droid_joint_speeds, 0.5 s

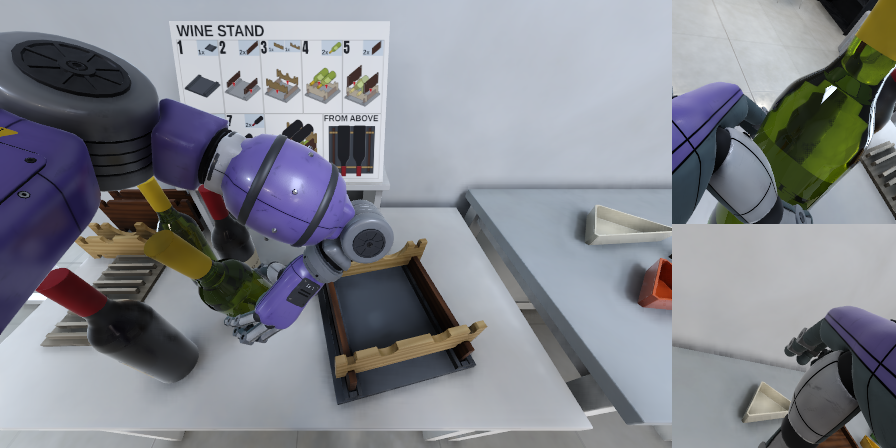R joints 118 102 -56 136 -119 90 -118, 388 -440 395, 32 -22 -92, 76 -52 39, 96, tips 15 -12 123, 21 106 124, 4 106 125, -13 107 122. L joints 130 8 -121 107 114 -109 -78, 363 147 177, 37 76 -54, 93 -26 27, 67, tips 14 -10 125, 20 -92 127, 4 -92 125, -13 -91 121. Torso joints 427. Base. Head 0 43. Camera 171 0 514, 73 0 -68, 0 -100 0

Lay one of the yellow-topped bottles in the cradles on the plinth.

[0.00, 0.00, 0.00, 0.00, 0.00, 0.00, 0.00, 0.00, 0.000, 0.000, 0.000, 0.000, 0.000, 0.000, 0.000, 0.000, 0.000, 0.000, 0.000, 0.000, 0.18, 0.06, 0.22, 0.04, 0.08, 0.27, 0.45, 0.46, 0.000, 0.000, 0.000, 0.000, 0.000, 0.000, 0.000, 0.000, 0.000, 0.000, 0.000, 0.000, 0.000, 0.000, 0.000, 0.000, 0.00, 0.00]
